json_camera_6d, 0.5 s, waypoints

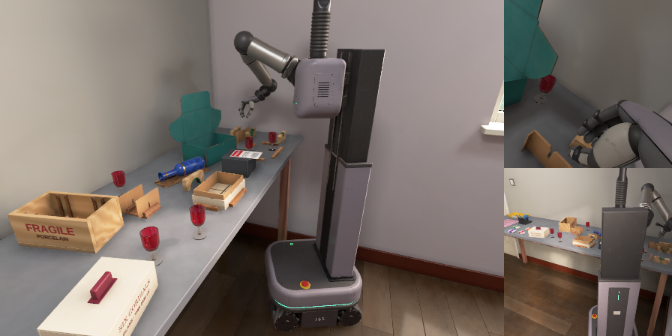R -37 -277 1504, -22 97 11, -92 -24 30, 15, tips 12 26 104, 18 53 106, 3 53 105, -10 53 102. Base. Camera 468, 0 -92 -39
{"arm": {"position": [-0.037, -0.277, 1.504], "rotation": [-0.312, 0.035, -0.949, -0.924, -0.242, 0.295], "gripper": 0.015, "thumb": [0.012, 0.026, 0.104], "index": [0.018, 0.053, 0.106], "middle": [0.003, 0.053, 0.105], "ring": [-0.010, 0.053, 0.102]}, "base": [0.000, 0.000, 0.000]}

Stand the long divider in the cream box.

{"arm": {"position": [-0.051, -0.211, 1.532], "rotation": [-0.248, -0.187, -0.951, -0.918, -0.267, 0.292], "gripper": 0.017, "thumb": [0.013, 0.026, 0.105], "index": [0.017, 0.052, 0.106], "middle": [0.003, 0.053, 0.105], "ring": [-0.010, 0.053, 0.102]}, "base": [0.000, 0.000, 0.000]}
